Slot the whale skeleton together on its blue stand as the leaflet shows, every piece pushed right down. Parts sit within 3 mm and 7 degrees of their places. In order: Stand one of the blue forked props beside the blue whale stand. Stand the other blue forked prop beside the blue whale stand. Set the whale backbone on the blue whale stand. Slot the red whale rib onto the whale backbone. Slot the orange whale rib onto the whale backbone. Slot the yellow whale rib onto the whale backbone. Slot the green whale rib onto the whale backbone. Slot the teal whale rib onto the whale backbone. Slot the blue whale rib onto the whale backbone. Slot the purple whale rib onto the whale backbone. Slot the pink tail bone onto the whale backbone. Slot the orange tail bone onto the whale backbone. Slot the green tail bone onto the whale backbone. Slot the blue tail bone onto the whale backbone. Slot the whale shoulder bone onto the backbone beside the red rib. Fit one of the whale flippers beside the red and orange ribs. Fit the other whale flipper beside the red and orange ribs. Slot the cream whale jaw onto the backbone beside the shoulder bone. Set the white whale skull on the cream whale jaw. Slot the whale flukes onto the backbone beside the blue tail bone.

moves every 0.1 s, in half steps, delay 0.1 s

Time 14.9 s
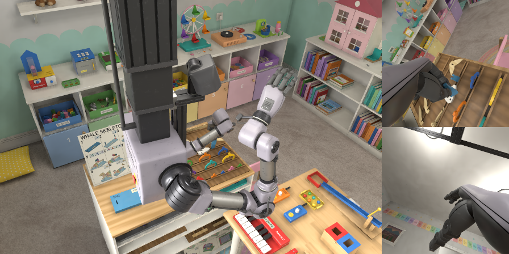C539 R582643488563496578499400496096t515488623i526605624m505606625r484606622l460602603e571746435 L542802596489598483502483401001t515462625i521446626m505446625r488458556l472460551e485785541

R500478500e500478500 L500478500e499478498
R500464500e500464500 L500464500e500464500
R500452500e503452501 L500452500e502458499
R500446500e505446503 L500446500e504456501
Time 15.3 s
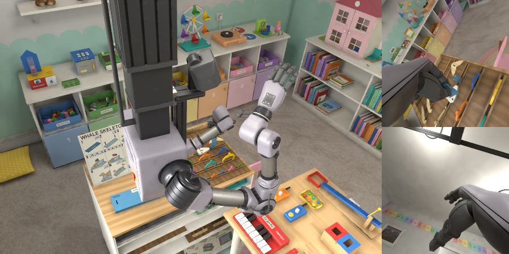C539 R582637488563496578499400496096t515488623i526605624m505606625r484606622l460602603e572742436 L541796596489598483502483401001t515462625i521446626m505446625r488458556l472460551e485781541

R500454500e503454501 L501454502e503458501
R500460500e500460500 L501460502e500460500
R500460500e500460500 L500460500e500460500
R500458500e500458500 L500458500e499460498
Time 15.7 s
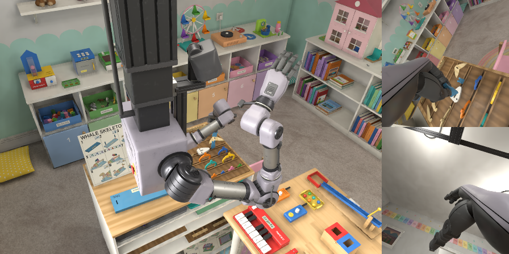C539 R582627488563497578499400496096t515488623i526605624m505606625r484606622l460602603e572731436 L541786596489598483502483401001t515462625i521446626m505446625r488458556l472460551e485771542

R500462500e500462500 L500462500e499460498
R500462500e500462500 L500462500e499462498
R500464500e497464499 L500464500e499462498
R500472500e492474496 L502472499e496462495
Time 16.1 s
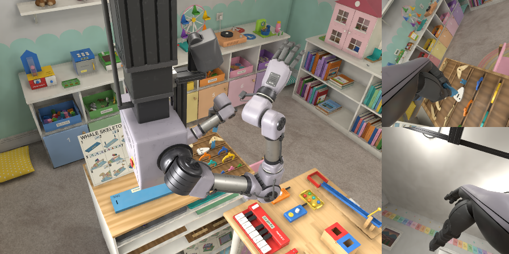C539 R582618488563496578499400496096t515488623i526605624m505606625r484606622l460602603e572722436 L542777596489598483502483401001t515462625i521446626m505446625r488458556l472460551e485763542

hold
hold
hold
hold
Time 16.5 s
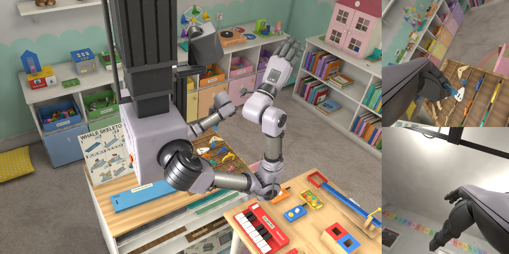C539 R582616488563496578499400496096t515488623i526605624m505606625r484606622l460602603e571719435 L542775596489598483502483401001t515462625i521446626m505446625r488458556l472460551e485758541

hold
L491506492500504500500
L481514481500510500500
L468526466497518499500
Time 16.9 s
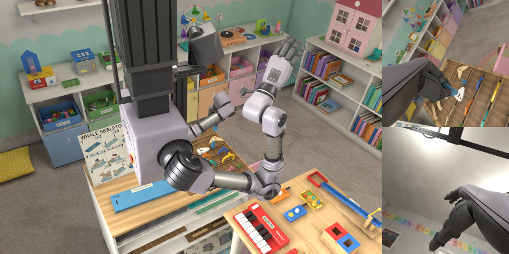C539 R582616489563496578499400496096t515488623i526605624m505606625r484606622l460602603e571719436 L540776595488598483500483401001t515462625i521446626m505446625r488458556l472460551e484758541

L459534457496524499500
L447542448494530500500
L441548441494534500500
L441548441496534499500
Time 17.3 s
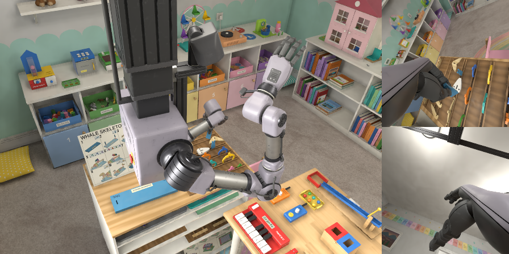C539 R582616488563496578499400496096t515488623i526605624m505606625r484606622l460602603e571719435 L531784585485597483481480404001t515462625i521446626m505446625r488458556l472460551e471763533

L439550440494534500500
L439548440493534498500t504480493m500507497r500499499l500499499
L437546441493534498500
L435546441493534498500
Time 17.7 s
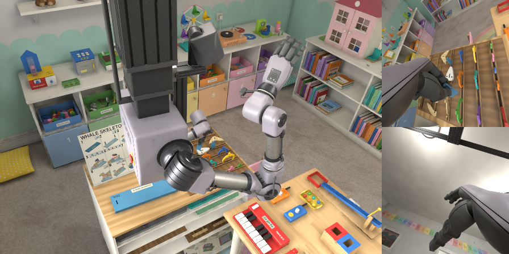C539 R582616488563496578499400496096t515488623i526605624m505606625r484606622l460602603e572719435 L517794572482597484456477413001t515462625i521446626m505446625r488458556l472460551e450765521

L437548441493534498500
L437546441491532499500
L436546439491534499500
L437544443493534498500
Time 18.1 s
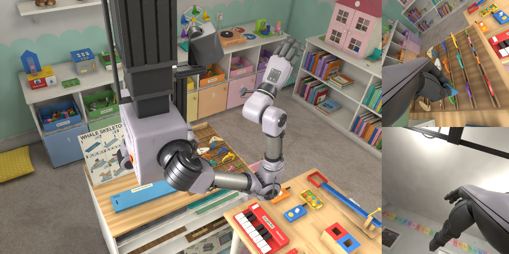C539 R582616488563496578499400496096t515488623i526605624m505606625r484606622l460602603e571719435 L503804559478596483435473429001t515462625i521446626m505445625r488457555l472459550e430761510

L434544439493532498500
L436542439493532498500
L437542436493532498500
L448536443496528499500
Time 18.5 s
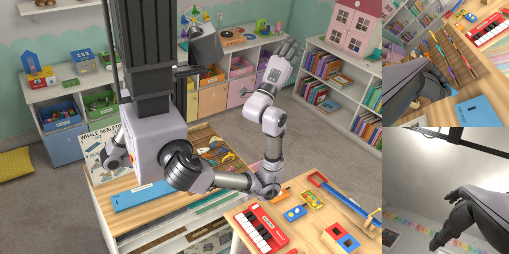C539 R582616488563496578499400496096t515488623i526605624m505606625r484606622l460602603e571719435 L488814546475596485419471449001t515462625i521446626m505445625r488457555l472459550e414752500

L459532450496522501500
L476530470498514501500
L487528487497506499500
L497516497
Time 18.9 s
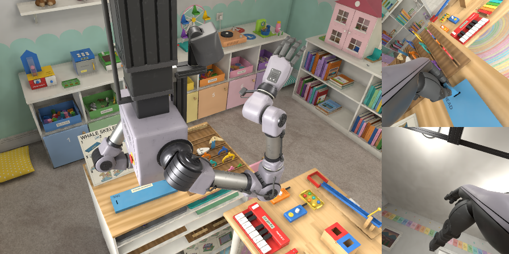C539 R582616488563496578499400496096t515488623i526605624m505606625r484606622l460602603e571719435 L481821537473595487413470462001t515462625i521446626m505445625r488457555l472459550e408745492

L500504500500500500500
hold
hold
hold
hold
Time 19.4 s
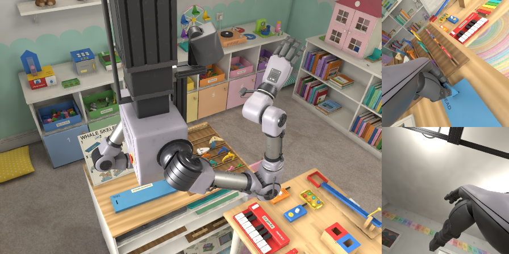C539 R582616488563496578499400496096t515488623i526605624m505606625r484606622l460602603e571719436 L480822537473595487413470462001t515462625i521446626m505445625r488457555l472459550e408745492

L501502502499498503500
L499502504497496503500
L499502504497494503500
L499504504497494505500
L501510502499496503500
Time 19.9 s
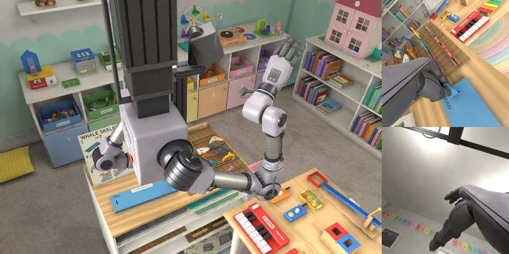C539 R582616488563496578499400496096t515488623i526605624m505606625r484606622l460602603e571719436 L480823537472595484414468460001t515462625i521446626m505445625r488457555l472459550e408746494

L500514500
L497514499
L500508500
L503504501
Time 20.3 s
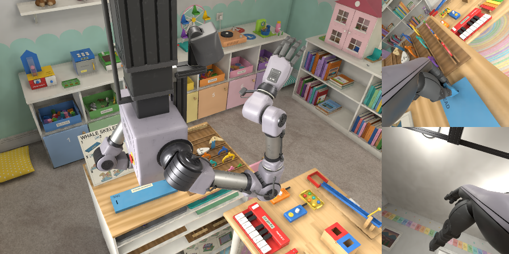C539 R582616488563496578499400496096t515488623i526605624m505606625r484606622l460602603e571719436 L480825537471594483415466459001t515462625i521446626m505445625r488457555l472459550e409747495

hold
L503500501
L503500501
L505502503
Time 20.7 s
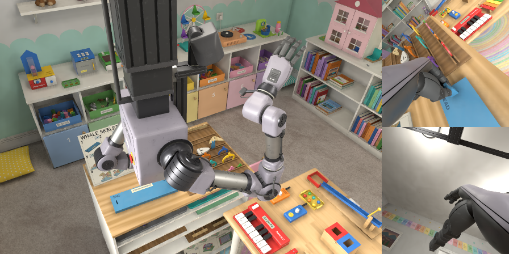C539 R582616488563496578499400496096t515488623i526605624m505606625r484606622l460602603e571719436 L481826538471594483415467459001t515462625i521446626m505445625r488457555l472459550e409747495

L503502501501500497500
L495500497506500487500
L487498494512500477500
L482498491512500473500
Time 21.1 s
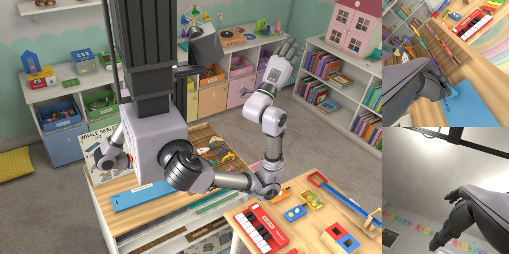C539 R582616488563496578499400496096t515488623i526605624m505606625r484606622l460602603e571719436 L481826538475596485414471458001t515461625i521446626m505445625r488457555l472459550e408746494

L483500493514500470500
L483502493514500472500
L485504492511500475500
L489508493506500486500
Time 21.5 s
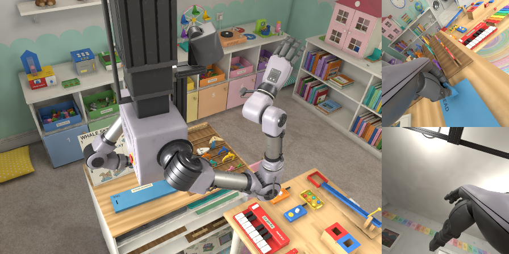C539 R582616488563496578499400496096t515488623i526605624m505606625r484606622l460602603e571719435 L478826537495600495410493456001t515461625i521446626m505445626r488457555l472459550e400738490

L495510497503500495500
L498510501
L500506500
hold
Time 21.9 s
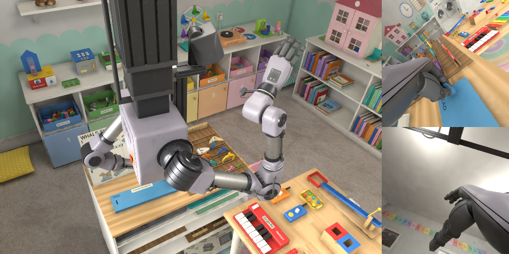C539 R582616488563496578499400496096t515488623i526605624m505606625r484606622l460602603e571719436 L477828536501600498410500456001t515461625i521446626m505445626r488457555l472459550e399736489

hold
hold
Lt503486495i499510497m500506497
Lt501495499i500503499m500502499
Lt500501500i500500499m500499500
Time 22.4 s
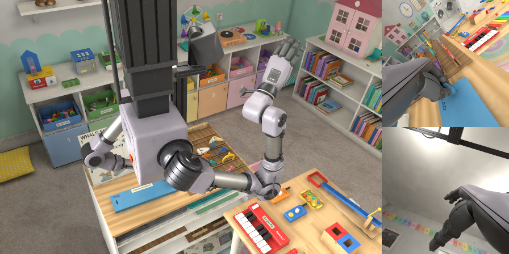C539 R582616488563496578499400496096t515488623i526605624m505606625r484606622l460602603e571719436 L477828536501600498410500456001t515461625i521446627m505445626r488457555l472459550e399736489

Li500497501
Lt500500499i500498500
Li500496500m500498500
Lt500502500i500495500m500497500
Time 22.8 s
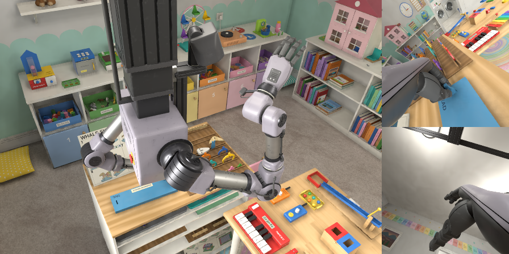C539 R582616488563496578499400496096t515488623i526605624m505606625r484606622l460602603e571719436 L477828536501600498410500456004t515464625i521445627m505444626r488457555l472459550e399736489

Lt501505500i501491498m500493500r500501503l500501502
Lt501508499i501486496m500491500r500501505l500501504
Lt500506499i501490497m500494500r500501505l500501504
Lt500502500i500495500m500498500r500501505l500501505
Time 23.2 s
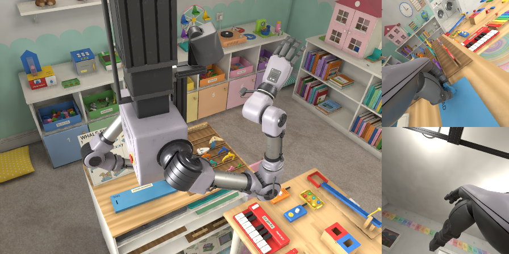C539 R582616488563496578499400496096t515488623i526605624m505606625r484606622l460602603e571719436 L477828536501600498410500456015t515469625i522440625m505438625r488458558l472460552e399736489

Lr500501505l500501504
L500498500t500499500i500502501r500501505l500501504
L500484500r500501503l500501503
L501468502
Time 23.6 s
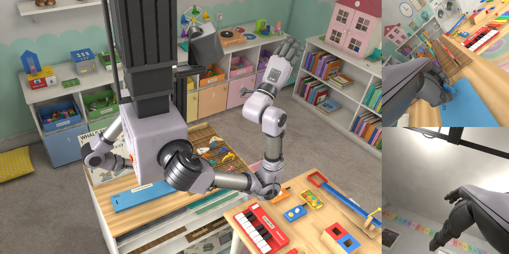C539 R582616488563496578499400496096t515488623i526605624m505606625r484606622l460602603e571719436 L477828536501600498410500456021t515471625i522435625m505436625r489459564l473462558e399736489

L505448509500496500500
L513438521499490498500
L531458545497478499500
L547484567496468501500
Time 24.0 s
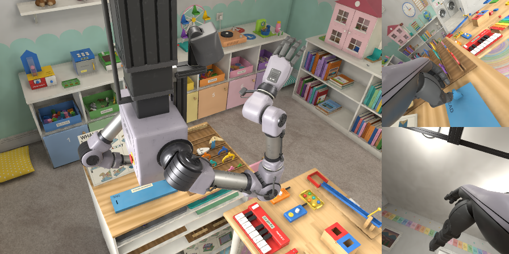C539 R582616488563496578499400496096t515488623i526605624m505606625r484606622l460602603e571719436 L478818538502600498412501453020t515471624i522435625m505436625r489460566l473462560e396733488

L558496574498464501500
L556498570501462502500
L555498566501462502500
L554500564501462502500
